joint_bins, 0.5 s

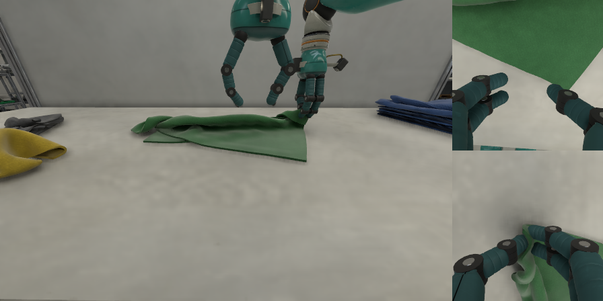R joints 110 50 -78 59 96 -91 -147, 635 -214 852, -8 -1 -100, -100 0 8, 0, tips 0 -7 142, 12 8 145, -12 10 145. L joints 126 33 -84 84 -76 85 -10, 494 -51 910, 0 0 -100, 4 -100 0, 44, tips 0 31 146, 12 -30 147, -12 -30 147. Torso joints 387. Base. Head 0 25. Camera 188 0 944, 91 0 -42, 0 -100 0

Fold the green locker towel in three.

128 128 128 128 128 128 128 0 128 128 128 128 128 128 128 128 128 120 91 127 106 116 121 71 87 128 128 128 128 129 128 128 128 128 128 128 128 128 128 128
